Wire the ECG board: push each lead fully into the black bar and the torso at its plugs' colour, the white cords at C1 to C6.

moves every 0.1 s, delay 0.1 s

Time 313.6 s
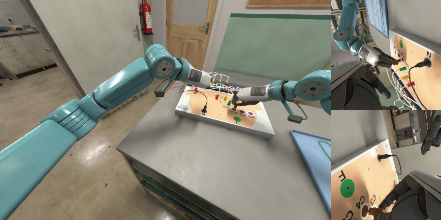C543 R583575344518584552408496538000t516536624i517557626m506545563e629552251 L537553351532556576408500539008t515470624i515436625m507457574e439552303 E500543

R501507500
hold
hold
R500503500t504516494
hold
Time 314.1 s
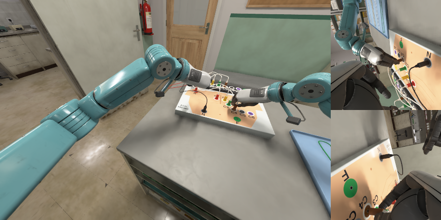C543 R583576345518583552408496538000t515536624i517557626m506545563e629553251 L537553351532556576408500539008t515470624i515436625m507457574e439552303 E500543

Rt503512496i501487495
R500501500t501504499i500496499
R500499501498500501500t500499500i501500500
R501496502492500502500t500499500i501501500
R501493503486500503500t500498500i500502500
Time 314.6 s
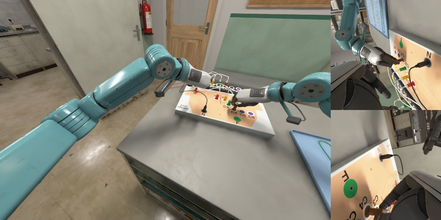C543 R583576344518584552408496538001t515535624i516558626m506545563e629553251 L537553351532556576408500539008t515470624i515436625m507457574e439552303 E500543

R500492504482500504500t500498500i500502500
R500493503483500504500t500497500i500503500
R500496502489500502500i500503500m500500501
Rt500499500i499502500m500499505
Ri499500499m500499504
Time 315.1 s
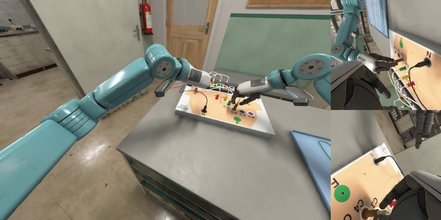C543 R583573345511595528408500539007t515531625i517562626m506545563e623552263 L537553351532556576408500539008t515470624i515436625m507457574e439552302 E500543

Rt500504500i499495499m500499510
R500500500t500506500i500493500
Ri500495500
Rt500505500i501494500
Rt500505500i501494500
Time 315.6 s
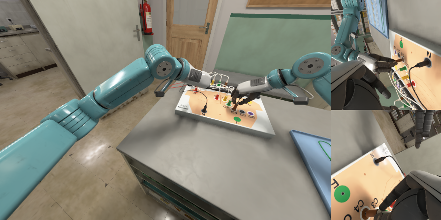C543 R583573345512595527408500539000t515536625i516557626m506544574e623552263 L537553351532556576408500539008t515470624i515436625m507457574e439552303 E500543

Rt500503499i501496499
Rt500507497i501492497m500500498
Rt501511496i502489495m500500497
Rm500500497
R500502500t501511496i502489496m500500497
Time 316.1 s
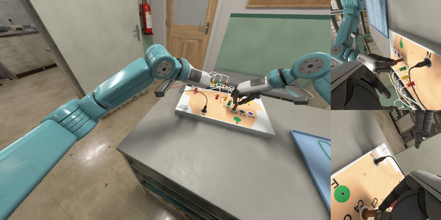C543 R583573345512595527408500539000t515537624i516555626m506544572e623552263 L537553351532556576408500539008t515470624i515436625m507457574e439552303 E500543

R500505499m500500497
R501508499m500500497
R502511499
R503513499i502488496m500500497
R503514499t502509498i502490497m500500497
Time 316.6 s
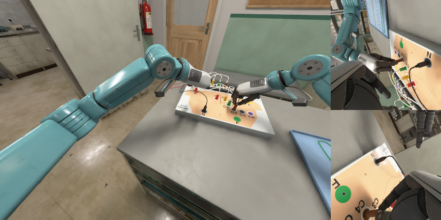C543 R583574345511595528408499539000t514538624i516555626m507544568e624553263 L537553351532556576408500539008t515470624i515436625m507457574e439552303 E500543

R502514500t502507499i501492498m500500497
R501512500
Rm500500501
hold
hold
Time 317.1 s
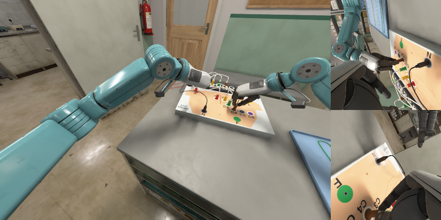C543 R583575345511595529408499539000t514537625i516555626m507544565e624553262 L537553351532556576408500539008t515470624i515436625m507457574e439552303 E500543

R502509500
R501505500t501505498i501494498
R500502501t500502499i500498499
R500499501t500499500i500501500
R500495500t500499500 L500500500
R500492499t500498500i500502500 L499500499
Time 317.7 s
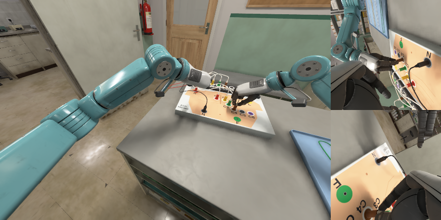C543 R583575345512595528408500539000t514536625i516556626m507544566e623553263 L537553351532556576408500539008t515470624i515436625m507457574e439552303 E500543

R499488498t500497500i500502500 L493499494496498501500
R499485498t500495500i499506500m500500501 L486498487490497502500i500499500
R498477497t501493500i499509500m500500502 L477497479484495502500t500496499i500503499
R498467497t501495500i499507500 L470496474480493503500t500499500i500501500
R496456497499499500500t501498500m500500502e495481513 L466496471477492504500t500497500i500502500
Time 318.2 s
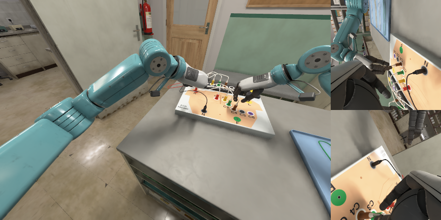C543 R583569344512595527408500539005t514532625i516560626m507544567e623551264 L532553347528564572407501536008t515470624i515436625m507457574e435551303 E500543

R491450496498498500500m500500502e491477518 L464496469476491505500t500501501i500499501
R473457489495494501500m500500502 L463497468475491505500t500498500i500501500
R455470481491490502500m500500502 L463496468475491505500t500502500i500499500e479489497
R445482476489487502500m500500502 L463496469474492505500
R443488474489487502500m500500502 L464497469475492505500t500501500i500500501
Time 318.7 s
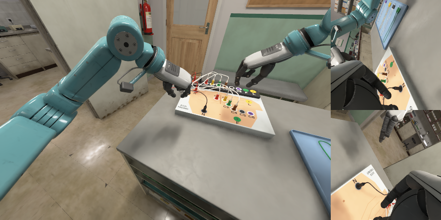C543 R571546339508597521405501531011t515529625i515565626m507544570e617541274 L511552328511591539402505518005t515468624i515437625m507457574e425547302 E500543

R445492475489487502500m499500502 L467498472477492504500
R448493477489488502500m499500502 L472499477480493504500i500501500
R456494480490489502500 L480499483486495503500
R465495484492491501500m500500502 L487499489491497502500
R476497489495494501500 L494499495495499501500
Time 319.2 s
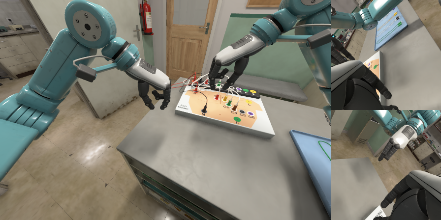C543 R545542327502600505401502510011t515529625i515565626m506544573e603539287 L495551315502600506400501504007t515469624i516438626m507457574e416546300 E500543

R484498493497497501500 L498500498
R492499497
hold
hold
hold
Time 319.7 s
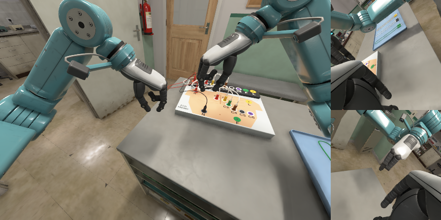C543 R535540323501600498400501503011t515529625i515565626m506544574e598538290 L493551312500600500400500503006t515469624i516438625m507457574e415546300 E500543

B499498499
B497493497
B495486494
B492479491
B488472488
B485466485
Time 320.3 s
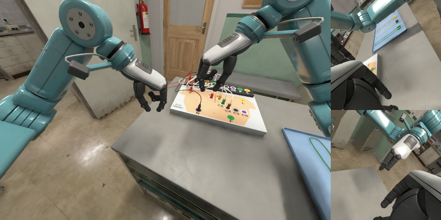C543 R535540323501600498400501503011t515529625i515565626m506544574e599538290 L493551312500600500400500503006t515469624i516438625m507457574e415546299 E500543

B483460483
B481455480
B479450478
B477446476
B476443475
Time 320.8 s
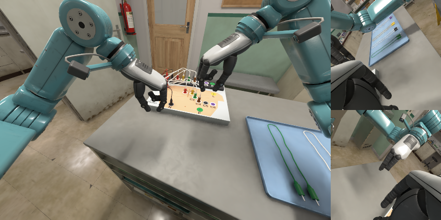C543 R535540323501600498400501503011t515529625i515565626m506544574e599538290 L493551312500600500400500503006t515469624i516438625m507457574e415546299 E500543

B475440474
B474438473
B473437472
B472436472
L500500500 B472437472
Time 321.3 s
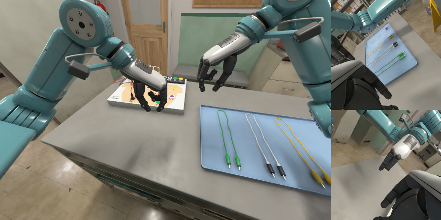C543 R535540323500600498400501503011t515529625i515565626m506544574e598538290 L493551312500600500400500503006t515469624i516438625m507457574e415546299 E500543

B473438473
B475440474
B476443475
B477446476
B479450478
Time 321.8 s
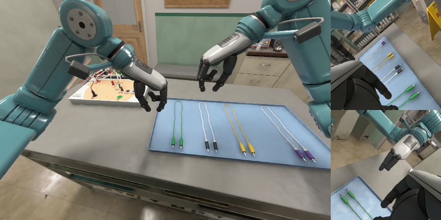C543 R535540323500600498400500503011t515529625i515565626m506544574e598538290 L493551312500600500400500503006t515469624i516438625m507457574e415546299 E500543

B481455480
B483460482
R499500500 B486466485
B489473488
B491479491
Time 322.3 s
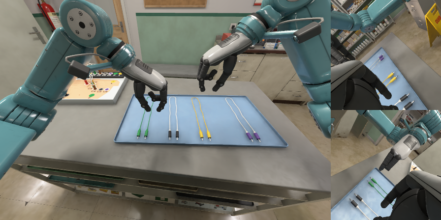C543 R535540323500600498400500503011t515529625i515565626m506544574e600538289 L493551312500600500400500503006t515469624i516438625m507457574e417546299 E500543

B494486494
B497493497
hold
hold
hold
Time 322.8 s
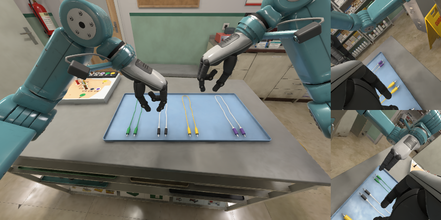C543 R535540323500600498400500503011t515529625i515565626m506544574e598538290 L493551312500600500400500503006t515469624i516438625m507457574e415546300 E500543

hold
hold
hold
L502506502
L505512504500501500500
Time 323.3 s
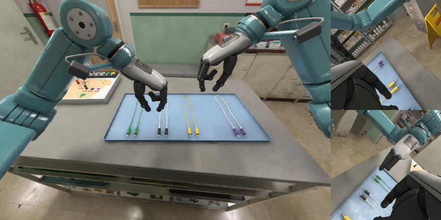C543 R535540323501600498400501503011t515529625i515565626m506544574e599538290 L493551312500600500400500503006t515469624i516438625m507457574e415546300 E500543

L508520507500502500500
L511526510500502500500
L513532512500502500500
L514535512500502500500
L513533511500502500500
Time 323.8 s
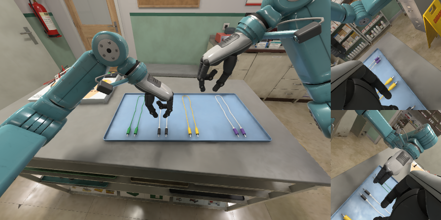C543 R535540323501600498400501503011t515529625i515565626m506544574e598538290 L498564317500600500400500506006t515469624i516438625m507457574e418552299 E500543

L511526510501502500500
L508519507
L505512504
L502506502
L501502501500500500500
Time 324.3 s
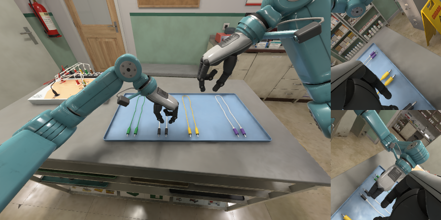C543 R535540323501600498400501503011t515529625i515565626m506544574e598538290 L503575321500600500400500508006t515469624i516438625m507457574e422558299 E500543

hold
hold
hold
L499508497
L499516495
L499522493
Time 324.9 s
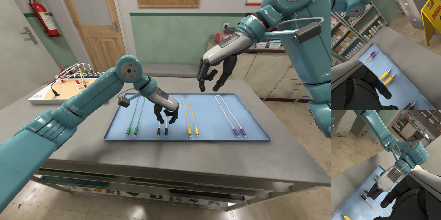C543 R535540323501600498400501503011t515529625i515565626m506544574e598538290 L503577321500600500400500508006t515469624i516438625m507457574e421559298 E500543

L500523493500501500500
L500521496
L500516499
L499511499
L500506499
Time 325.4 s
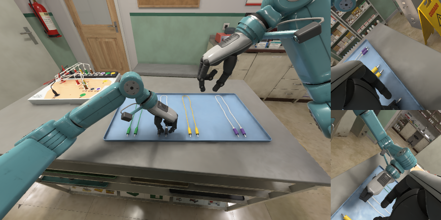C543 R535540323501600498400501503011t515529625i515565626m506544574e599538290 L503587318500600500400500509006t515469624i516438625m507457574e419565295 E500543

L500503500
hold
hold
Lt500498500i500502500
Lt500495500i500505500
hold
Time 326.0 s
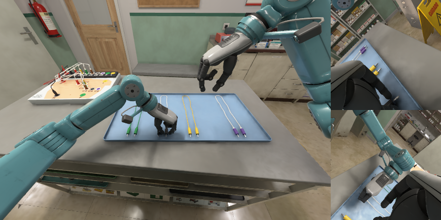C543 R535540323501600498400501503011t515529625i515565626m506544574e599538290 L503589318500600500400500509006t515468624i516438625m507457574e419566295 E500543

Lt500495500i501505500
Lt500499499i500502499
Lt500495498i501506498m500500499
Lt501491497i502510497m500500497
Lt501490497i502510497
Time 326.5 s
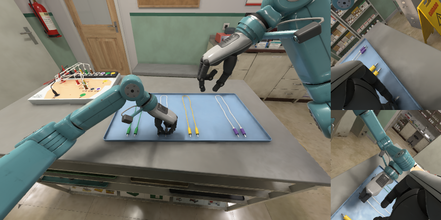C543 R535540323501600498400501503011t515529625i515565626m506544574e599538290 L503589318500600500400500509001t515465624i516442625m507457573e419566295 E500543

Lt501490497m500500497
Lt501490497m500500497
Li501510496m500500497
Lm500500497
hold
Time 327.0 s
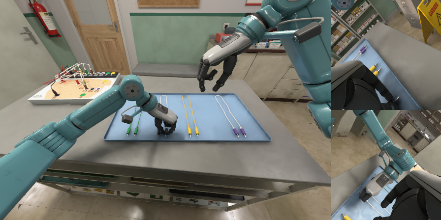C543 R535540323501600498400501503011t515529625i515565626m506544574e599538290 L503589318500600500400500509000t515464624i516443625m507456569e419566295 E500543

Lm500500497
hold
L500498500m500500497
L500494500
L501487500
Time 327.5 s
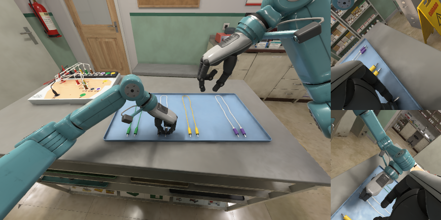C543 R535540323501600498400501503011t515529625i515565626m506544574e599538290 L503588318500600500400500509000t515465624i516443625m507456565e419566295 E500543

L501480500t502489497m500499498
L500473502503499499500
L499468505509499499500
R496499502 L499467508516499500500
R489499505 L499470511523498500500
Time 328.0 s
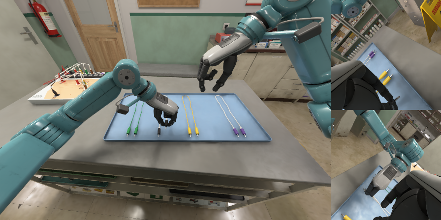C543 R535540323501600498400501503011t515529625i515565626m506544574e599538290 L503577319501600506400500508000t515465624i516443625m507455563e420561297 E500543

R480498510501500500500 L498474514527498499500
R472496514502500500500 L498476515528499499500
R467495516 L498477515528499499500
R465495517502500500500 L499478514528498499500
R465495518 L499478514527498499500
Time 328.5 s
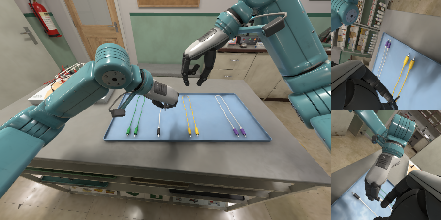C543 R522538330501600500400501502011t515529625i515565626m506544574e589535295 L502561329502583555400499505000t516465624i516443625m507455563e416554298 E500543

R466496517502500501500 L498480513525498499500
R468496516502500501500 L499484511521499499500
R470496515502500500500 L499488509517499500500
R475496512502500500500 L499491507513499500500
R483498509 L499493505509500500500
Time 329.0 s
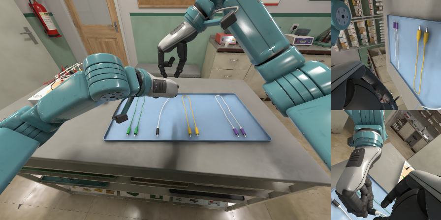C543 R505536339501600502400501502011t515529625i515565626m506544574e572529300 L502551336502556583400500502000t516465624i516443625m507455563e413553297 E500543

R491499505 L500495503505500500500
R496499502
L501500500501500500500
hold
hold
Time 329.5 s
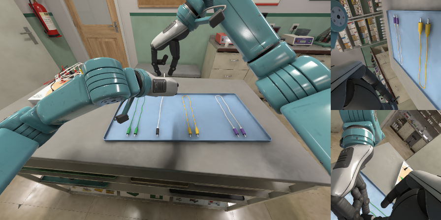C543 R502536341500600503400500502011t515529625i515565626m506544574e567527300 L502549337502550586400500502000t516465624i516443625m507455563e412554297 E500543

hold
Li501509497
hold
hold
hold
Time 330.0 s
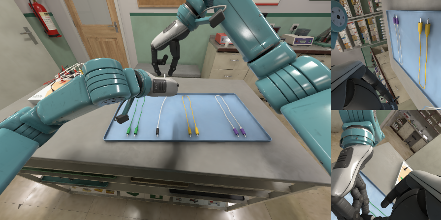C543 R502536341500600503400500502011t515529625i515565626m506544574e567527300 L502549337502550587400500502000t516464624i516443625m507455563e412554297 E500543

hold
hold
hold
hold
hold
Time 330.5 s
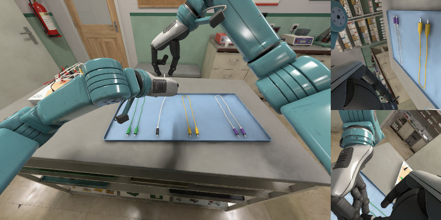C543 R502536341500600503400500502011t515529625i515565626m506544574e567527300 L502549337502550587400500502000t516464624i516443625m507455563e413554297 E500543

hold
hold
hold
hold
R500506501
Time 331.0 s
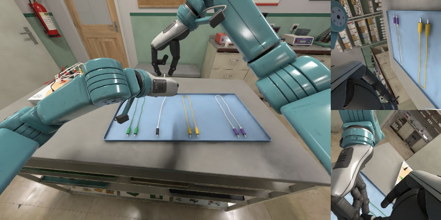C543 R502536341500600503400500502011t515529625i515565626m506544574e567527300 L502549337502550587400500502000t516464624i516443625m507455563e412554297 E500543

R500512501499500501500
R501516502498500501500
R501517502
R500516501499500500500
R499513500
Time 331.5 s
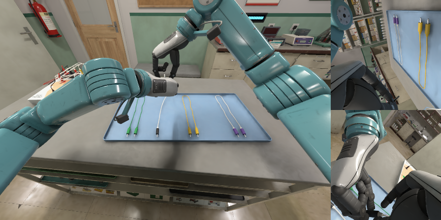C543 R502543342499600501400499502011t515529625i515565626m506544574e568531300 L502549337502550587400500502000t516464624i516443625m507455563e412554297 E500543

R500508500
R500505500
hold
R500500500
Rt500504500i500495500
Rt501506500i501492500
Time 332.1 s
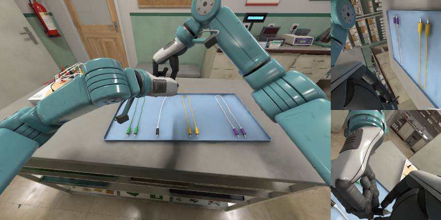C543 R502546342499600501400499502011t515529625i515565626m506544574e569534300 L502549337502550587400500502000t516464624i516443625m507455563e412554297 E500543

Rt500506500i501492500
Rt500505500i501492500
Rt500505500i500497499
Rt500504498i501492497m500500499
Rt501510496i502486494m500500497
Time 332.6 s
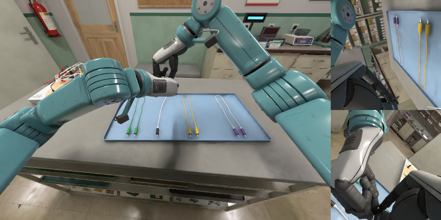C543 R502546342499600501400499502002t515534625i516559627m506544574e569534300 L502549337502550587400500502000t516464624i516443625m507455563e413554297 E500543

Rt502516494i503483493
Rt502518494m500500497
Rt502517494m500500497 L499500500
Ri503483493m500500497
Rt502515495m500500497
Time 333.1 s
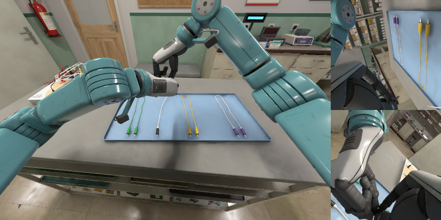C543 R502546342499600501400499502000t515535624i516557626m506544570e569534300 L502549337502550587400500502000t516463624i516442625m507455563e412554297 E500543

Rm500500497
hold
Rm500500497 Lt500495499i501505499
Lt501500500i500501500
Rm500500497 Lt500501500i500499500
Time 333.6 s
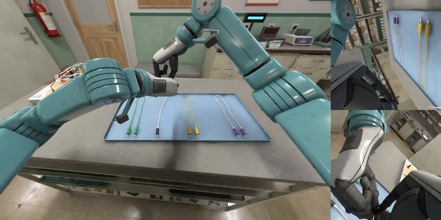C543 R502546342499600501400499502000t515536624i516557626m506544566e569534300 L502549337502550587400500502000t515464624i516442626m507455563e412554297 E500543

Lt500502500i500499500
Lt500502500i500498500
Lt500503500i499498500
Lt500504500i499496499
hold
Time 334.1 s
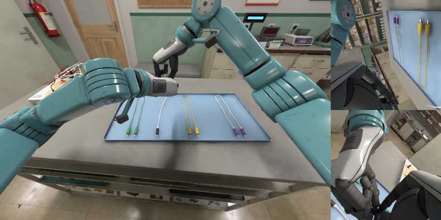C543 R502546342499600501400499502000t515535624i516557626m506544564e569534300 L502549337502550587400500502004t515466624i516439626m507455562e412554297 E500543

Li500498500m500500501
Lm500501505
L500498497m500503506
L500495491t500501500m499501507e499493501
L499493483
